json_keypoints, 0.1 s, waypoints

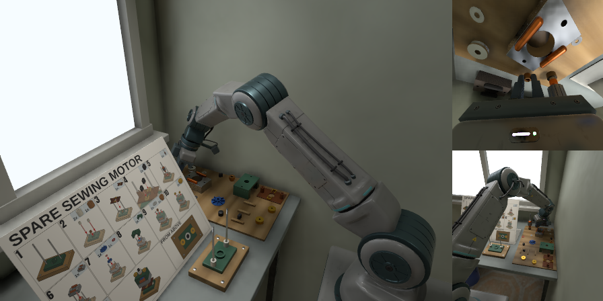R 701 -203 41, 33 25 -91, -59 81 0, 14. Base. Camera 173 511 626, 37 -79 -48, -90 -43 1
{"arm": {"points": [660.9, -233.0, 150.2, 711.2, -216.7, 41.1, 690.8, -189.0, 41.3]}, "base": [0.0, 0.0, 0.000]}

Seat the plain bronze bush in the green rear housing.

{"arm": {"points": [645.0, -221.4, 214.6, 686.4, -191.3, 105.6, 671.7, -177.6, 105.7]}, "base": [-0.7, 0.0, 0.000]}
